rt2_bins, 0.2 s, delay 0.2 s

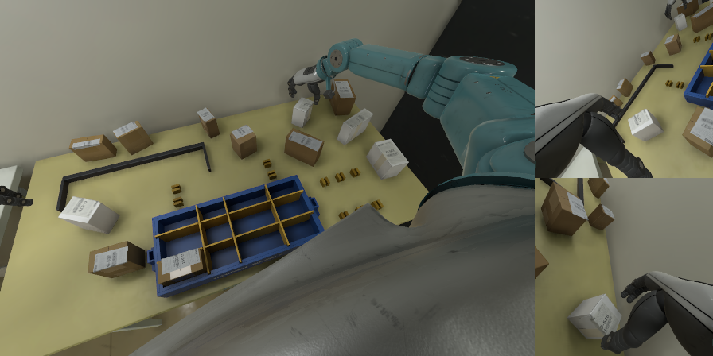R 591 -479 110, 13 -24 -96, 88 47 0, 71, tips 15 3 125, 22 90 125, 4 90 125. L 468 310 216, 0 0 -100, -86 50 0, 96, tips 15 12 123, 21 -106 124, 4 -106 125. Base. Head -31 58. Camera 109 -36 603, 45 -27 -85, -52 -86 0

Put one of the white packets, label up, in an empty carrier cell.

0 127 128 114 128 128 128 89 128 131 128 128 124 128 128 124 128 128 128 128 128 128 128 0 128 128 128 128 128 128 128 128 128 128 128 128 128 128
